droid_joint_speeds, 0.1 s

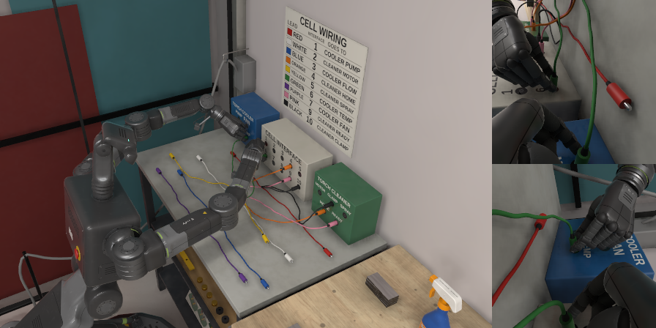R joints 101 -4 -90 42 101 -23 -61, 745 167 55, 73 17 -66, 1 97 25, 8, tips 15 30 124, 15 62 126, 7 45 63, -10 44 56, -22 42 50. L joints 106 42 -93 45 137 -57 -117, 745 325 56, 70 -2 -71, 3 100 0, 7, tips 16 -31 124, 17 -61 126, 6 -45 63, -10 -43 56, -22 -42 51. Torso joints 173. Base. Camera -131 -1243 1215, 40 70 -59, 87 -49 0

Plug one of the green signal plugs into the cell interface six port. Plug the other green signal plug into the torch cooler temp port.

[0.28, 0.16, -0.51, 0.49, -0.48, 0.23, 1.12, 0.78, 0.000, 0.000, 0.000, 0.002, 0.009, -0.005, -0.005, -0.001, 0.024, 0.000, 0.000, 0.000, 0.001, -0.006, 0.018, 0.11, 0.25, -0.09, 0.50, -0.15, 0.23, 0.35, 0.80, 0.000, 0.000, 0.000, 0.000, 0.000, 0.000, 0.000, 0.001, 0.024, 0.000, 0.003, 0.018, 0.005, 0.010, 0.022, 0.000, 0.000, 0.000, 0.00]
